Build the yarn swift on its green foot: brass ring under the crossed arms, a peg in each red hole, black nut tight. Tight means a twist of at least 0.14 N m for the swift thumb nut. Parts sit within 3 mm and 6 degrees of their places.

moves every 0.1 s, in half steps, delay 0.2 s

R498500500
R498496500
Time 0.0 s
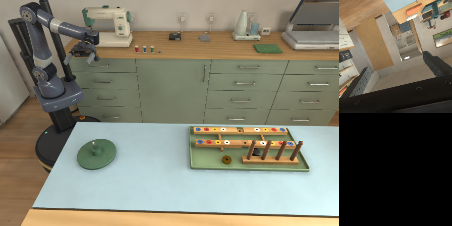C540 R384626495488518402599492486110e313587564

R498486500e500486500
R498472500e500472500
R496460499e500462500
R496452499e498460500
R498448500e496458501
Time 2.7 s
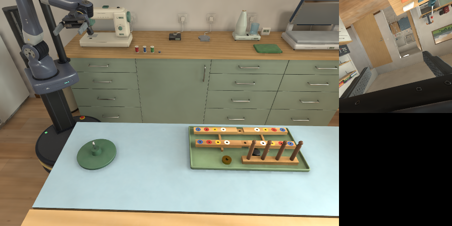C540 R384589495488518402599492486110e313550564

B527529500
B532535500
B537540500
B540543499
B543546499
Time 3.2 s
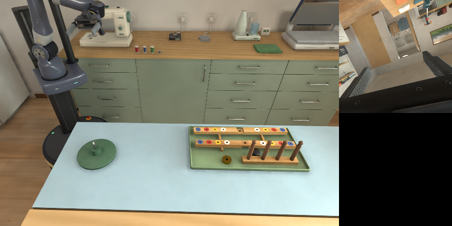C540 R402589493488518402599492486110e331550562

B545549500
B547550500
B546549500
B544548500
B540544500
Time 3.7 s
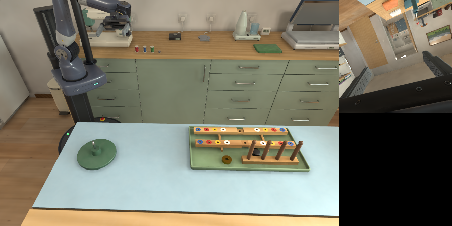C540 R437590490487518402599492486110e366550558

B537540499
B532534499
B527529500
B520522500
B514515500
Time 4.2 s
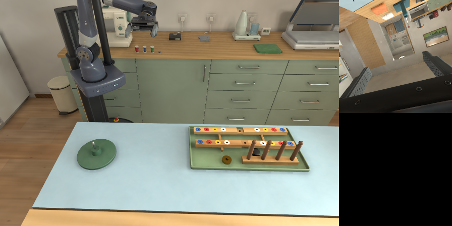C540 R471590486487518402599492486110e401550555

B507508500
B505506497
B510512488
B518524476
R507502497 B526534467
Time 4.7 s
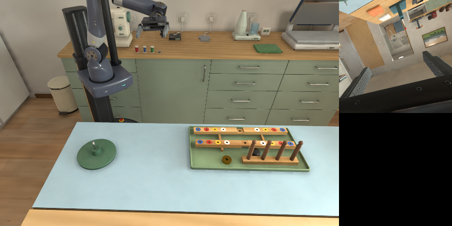C540 R478589485487518402599492485110e407550554

B532541460
B536544456
B534542458
B531539461
B524531469
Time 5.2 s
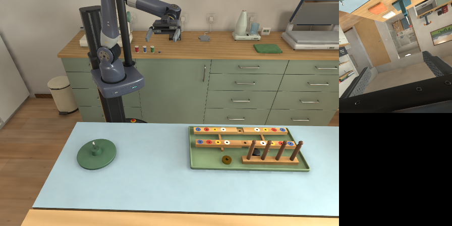C540 R492589470473518405595492471110e434550548

B515520480
B507510490
B505509492
B509519484
B515533472
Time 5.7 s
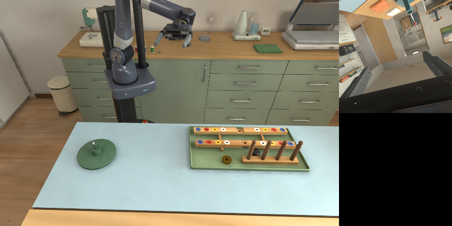C540 R499590461465518408593492463110e445550544

B520543463
B523548459
B524551456
B523548458
B519541465
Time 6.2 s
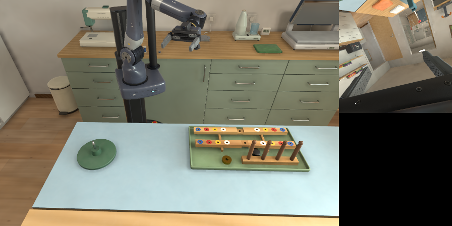C540 R508589451454518413587492452110e469550540

B514531473
B508517484
B504509492
B503513490
B505527479
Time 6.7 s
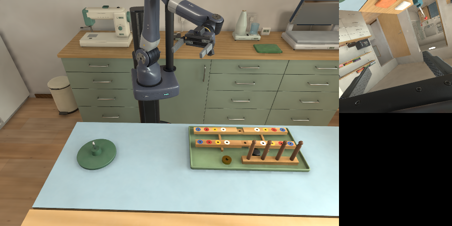C540 R515590442445518418582492443110e481550535

B508541468
B510550462
B511554458
B512554456
B511550459
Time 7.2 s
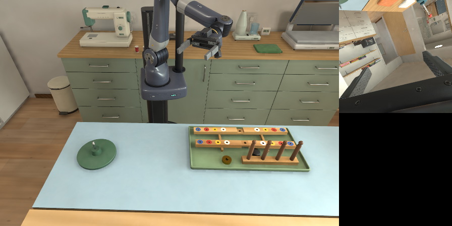C540 R522589437437518424576492435110e501550532

B508540468
B505529477
B502513489
hold
hold
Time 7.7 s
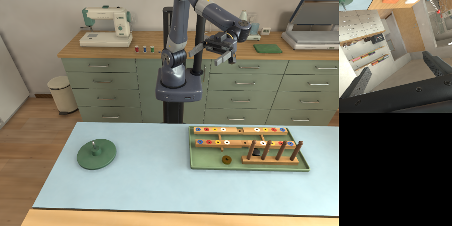C540 R529590430428518433567492426110e517550528

hold
hold
hold
hold
R504516493500500498460
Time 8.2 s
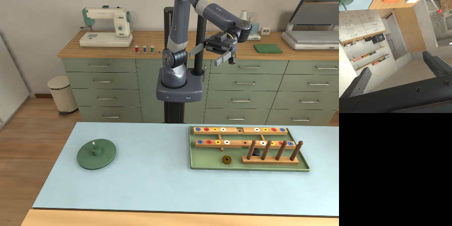C540 R528589430428518433567492426110e517550528

R512538484503498497460
R523566470510492492460
R529586463515486487460
R532594460520482484461
R533594460523478481500
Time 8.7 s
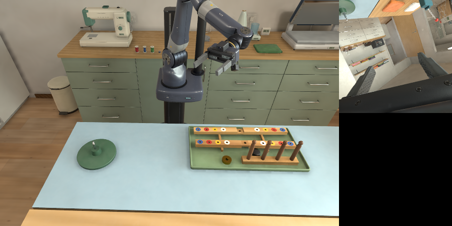C540 R532600425432524431569492428087e521551524

R535594461525478479500
R535594463527478481500
R535594463526478483500
R535592463526478483500
R535592465528478484500
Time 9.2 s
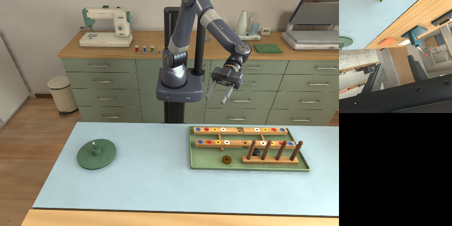C540 R542627414451550429581495441052e525554515

R534592467530478486500
R533592464529478488500
R533590464529478488500
R532592466529478490500
R530592468528480492500
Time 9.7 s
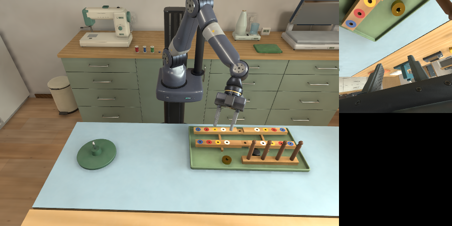C540 R553655403475576440591498459052e531563498

R525586473522484495500
R515574479513488495500
R507550487507494497500
R501526496502498498500
R500510500
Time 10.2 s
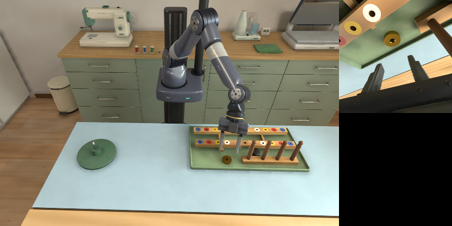C540 R559677396485587452596500471052e535575484

hold
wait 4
R495496503
hold
hold
hold
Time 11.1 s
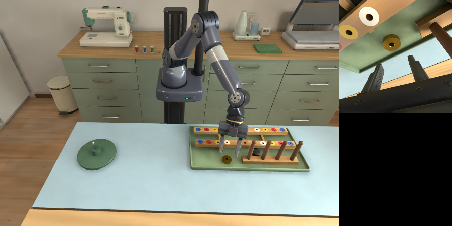C540 R559678395486587452596500471052e535576483

R501516504
R504536509
R504546509
R503544505
R501534504
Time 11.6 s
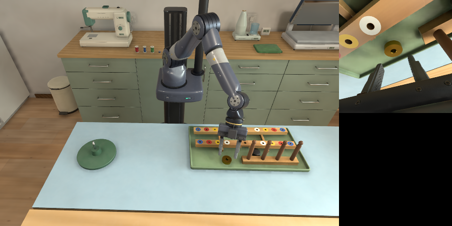C540 R560684396486587452596500471052e536578482

R499520504
R497508503
hold
hold
R498498502500500500460
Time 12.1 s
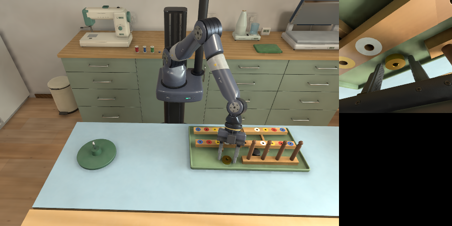C540 R560691397486587452596500471052e538582479

R498498502500500500460
R500498502500500500460
R500498502500500500460
R498498502500500500490
R498498502500500500490
R498498502500500500490
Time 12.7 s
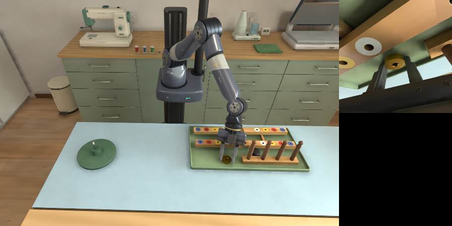C540 R560691397486587452596500471038e538582479

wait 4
R494480501
R483464502
R452458506500504500500
R418462508500506500500
R397468510500510500500
R389478510500514500500
R387482510500516500500
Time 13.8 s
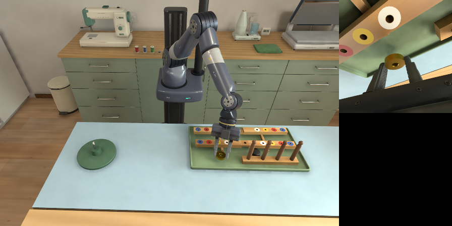C540 R550683398485587453595500469038e532575482

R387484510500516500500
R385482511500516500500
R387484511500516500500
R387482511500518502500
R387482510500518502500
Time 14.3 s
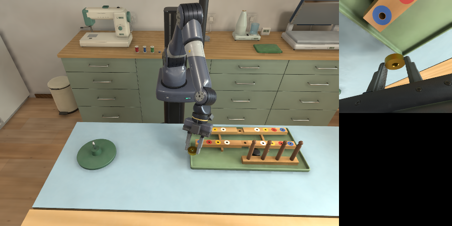C540 R520678400479587456590500456038e518568485

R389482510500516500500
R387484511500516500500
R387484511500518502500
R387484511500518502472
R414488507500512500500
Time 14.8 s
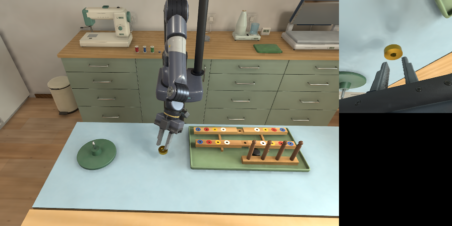C540 R486674402471587460581500441028e502565488

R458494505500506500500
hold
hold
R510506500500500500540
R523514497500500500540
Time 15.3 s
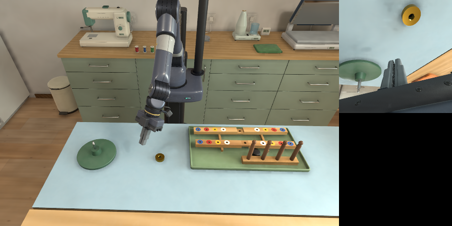C540 R471672404468587462576500435000e498565489

R543522493500500500540
R555528492500500500540
R555530492498500500533
R546524494
R531516497500500500500
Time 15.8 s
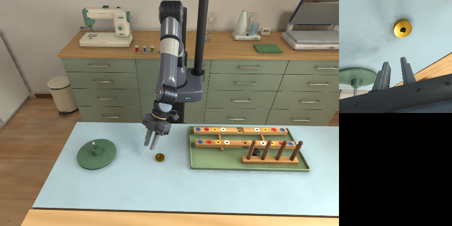C540 R481678402468587462576500435033e503568484

R515508499
R506502501
hold
hold
hold
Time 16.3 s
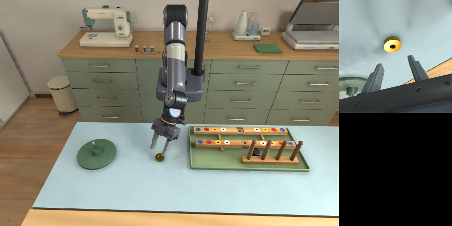C540 R487681401468587462576500435052e505569483

R500516502
R502536500
R504544501
R503542503
R502532502
R500520502
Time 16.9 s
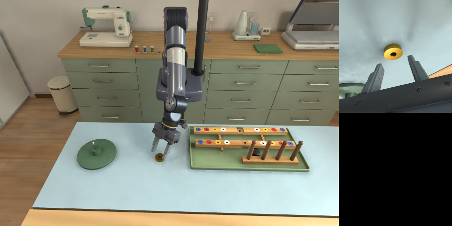C540 R488688401468587462576500435052e506574478

hold
hold
R500498502
R500500502498500500460
R500498502498500500460
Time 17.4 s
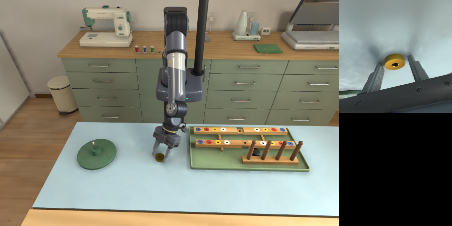C540 R488692401468587462576500435052e506575476

R500498502500500500460
R500500500500500500460
R500500502500500500490
R500500502500500500490
R500500502500500500490
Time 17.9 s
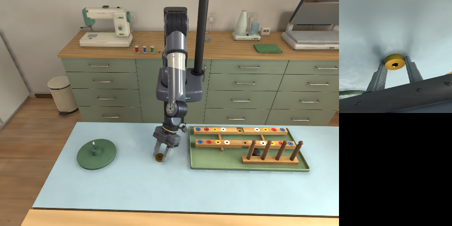C540 R488692401467586462576500435039e506575476

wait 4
R496484501
R487466501
R460454505500504500500
R432452509500506500500
R413456511500508500500
R403462511500510500500
R401468511500510500500
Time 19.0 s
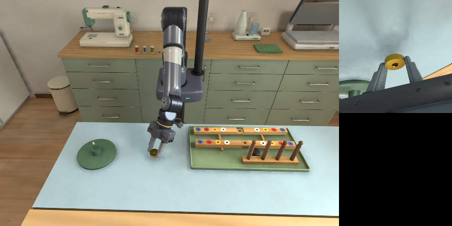C540 R478683402467587463574500433039e499570482

R397466512500510502500
R399468512500510502500
R399468512500510500500
R399468512500510500500
R401470513500510502500
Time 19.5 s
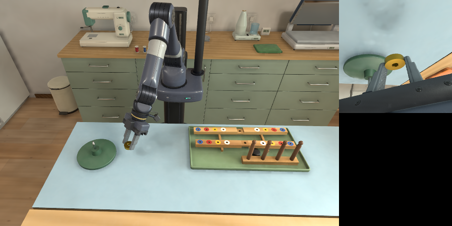C540 R453675404464587466568500427039e490568486

R401472513500510502500
R405474513500510500500
R420484511
R439496507500504502500
R464504504
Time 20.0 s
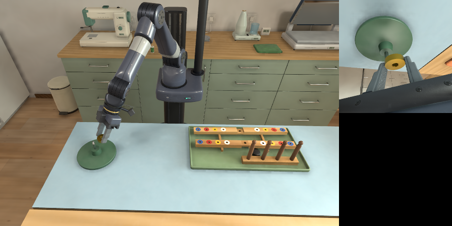C540 R426668407461587470561500421039e479570489

R487506503
hold
hold
R500498502
hold
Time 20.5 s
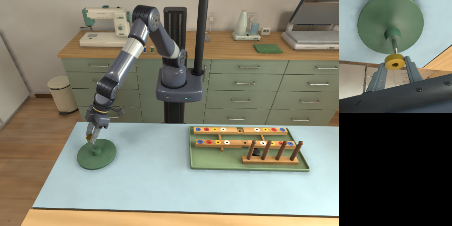C540 R417669408460587470560500420039e475572488

R502498502
R504500499
R505502495
R506504493
R503506497
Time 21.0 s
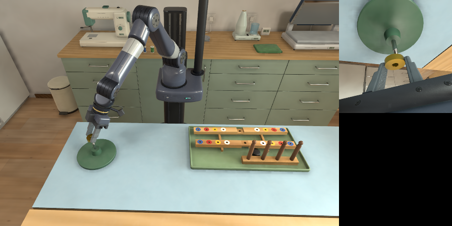C540 R418669407460587470560500420039e475572488

R502508500
R500510502
R500510502
R500508502
R502508502
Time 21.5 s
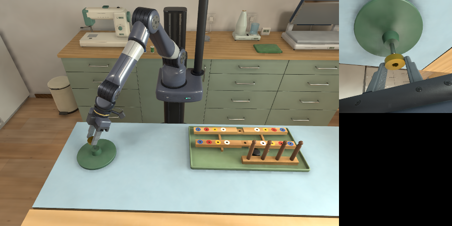C540 R418672406460587470560500420039e474574486

R502510502
R502510502
R500508502
R500510502
R500510502
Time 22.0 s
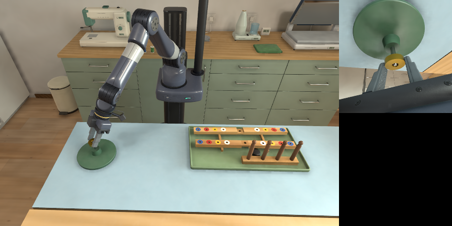C540 R418675407460587470560500420039e474574485

R502508502
R502508502
R502510502
R500510502
R500508502
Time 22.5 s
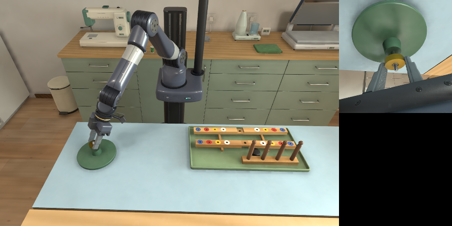C540 R418678407460587470560500420039e473576484

R502508502
R502510502
R500510500
R500508500
R502508502
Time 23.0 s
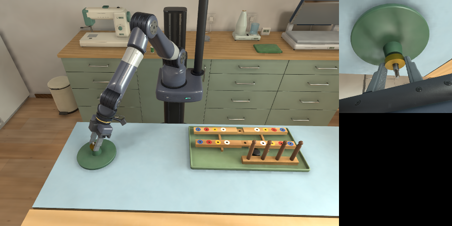C540 R418681407460587470560500420039e473577483

hold
hold
R500502502500500500513
hold
R500500502
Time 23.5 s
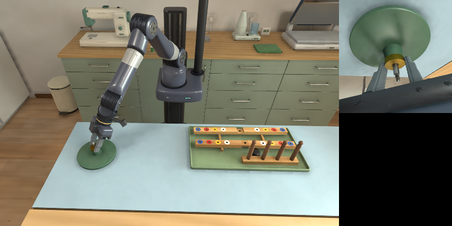C540 R418682406460586470560500420039e472578482

hold
hold
R503484503
R508464508
R520442513500500498500
R531430515503502497486
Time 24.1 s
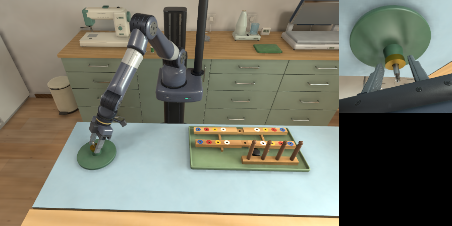C540 R418682407460587470560500420052e473578483

R547430519504506493500
R561440522506508491500
R573452522509508488500
R585466525509510486500
R595478525510514482500
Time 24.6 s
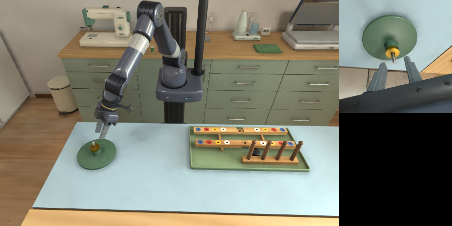C540 R431664411464590475556500417038e483566492

R603488525511514480500
R609500525511514480500
R614506523511514480500
R614512521511516478500
R614512521509516477500
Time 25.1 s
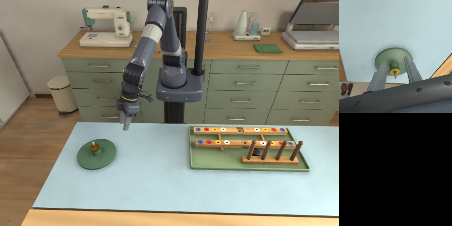C540 R455659417475596486546499411038e491561496

R616514522509516477500
R616512522510514476500
R616512522508514475500
R612512521507516477500
R616512522507516477500
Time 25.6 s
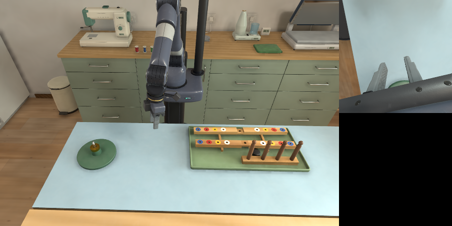C540 R486662423494600497533500406038e499560497

R616512522505514477500
R616510520504514474500
R614508520504516474500
R614510520503516476500
R615510518503514476500
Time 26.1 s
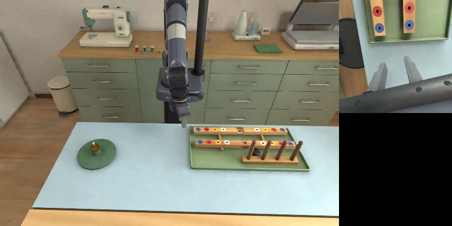C540 R518665429514599502520499402038e506559497

R615510518503514476500
R613508517501516476500
R614510520501514478500
R611514519500512480500
R595522515499508485500
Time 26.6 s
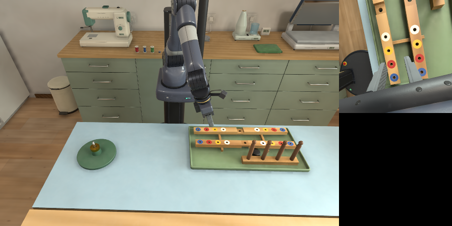C540 R549668434535594502505500400038e514560497

R579532512500506490500
R552530507
R524524503
R506512501
hold
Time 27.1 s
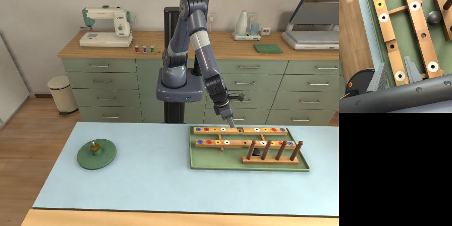C540 R573675438545589500498501400038e523563494

hold
R505516503498500500500
R511534505
R509544504500498500500
R505542503
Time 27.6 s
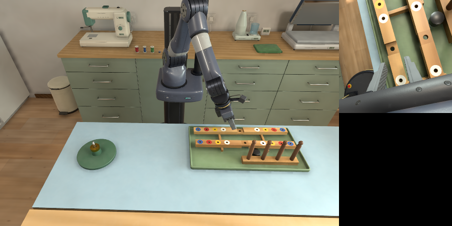C540 R575679438546589499498500400038e526566492

R502532502
R500518502
R498508502
hold
hold
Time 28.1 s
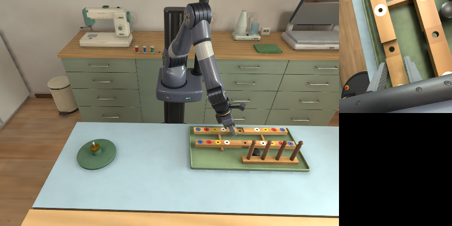C540 R576688438546589499499500400038e528569487

R498498502500500500462
hold
hold
hold
hold
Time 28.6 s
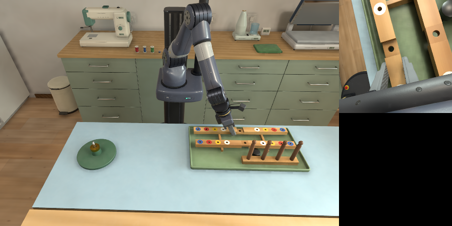C540 R576688438545589500499500400030e528569487

hold
R500478502
R498456502
R494430499498506498500
R486414497498516498500
R479414495500524500500
R471424493500528500500
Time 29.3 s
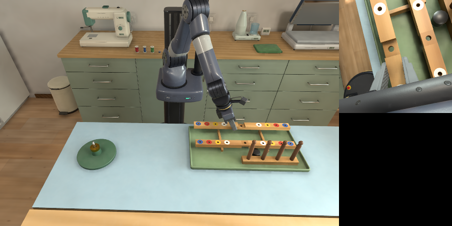C540 R575674438546589496493499400029e524563496

R465432490500534498500
R459442489500538498500
R456452488500538498500
R452460487500536500500
R446464486500538500500
